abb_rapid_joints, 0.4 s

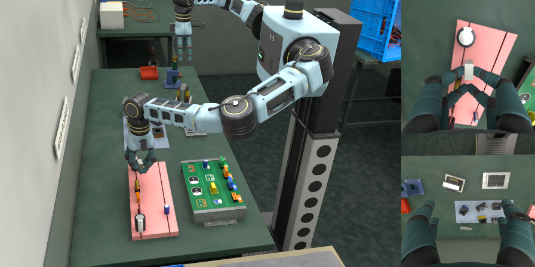R joints 116 85 -104 128 -81 98 133, 361 -323 277, 0 0 -100, 0 100 0, 112, tips 19 -66 131, 19 66 131, -19 66 131, -19 -66 131. L joints 66 26 -75 67 -111 85 -129, 564 162 76, 0 0 -100, -98 -21 0, 8, tips 19 13 130, 19 -11 131, -19 -6 130, -19 4 130. Torso joints 745. Base. Camera 596 1181 826, -18 -83 -52, -98 19 4
T_ROB_R: MoveAbsJ [116.3,85.0,-103.9,127.6,-80.6,98.3,133.1], vmax, fine, tool0;
T_ROB_R: g_MoveTo 111.7;
T_ROB_R: Set_thumb [18.6,-65.9,131.1];
T_ROB_R: Set_index [18.6,65.7,131.2];
T_ROB_R: Set_middle [-18.6,65.7,131.2];
T_ROB_R: Set_ring [-18.6,-65.7,131.2];
T_ROB_L: MoveAbsJ [66.1,26.1,-75.4,66.9,-111.3,84.6,-129.2], vmax, fine, tool0;
T_ROB_L: g_MoveTo 7.6;
T_ROB_L: Set_thumb [18.6,13.0,129.7];
T_ROB_L: Set_index [18.6,-10.8,130.6];
T_ROB_L: Set_middle [-18.6,-5.9,130.1];
T_ROB_L: Set_ring [-18.6,4.0,130.3];
Set_torso [745.4];
Set_base [0.0,0.0,0.0];

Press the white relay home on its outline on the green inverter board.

T_ROB_R: MoveAbsJ [116.3,84.9,-104.0,127.6,-80.6,98.2,133.1], vmax, fine, tool0;
T_ROB_L: MoveAbsJ [59.8,38.3,-70.7,91.4,-112.9,89.9,-75.2], vmax, fine, tool0;
T_ROB_L: g_MoveTo 0.0;
T_ROB_L: Set_thumb [18.6,-4.1,121.7];
T_ROB_L: Set_index [18.6,17.4,114.2];
T_ROB_L: Set_middle [-18.6,19.6,113.2];
T_ROB_L: Set_ring [-18.6,-22.4,112.4];
Set_base [-0.2,0.2,0.0];
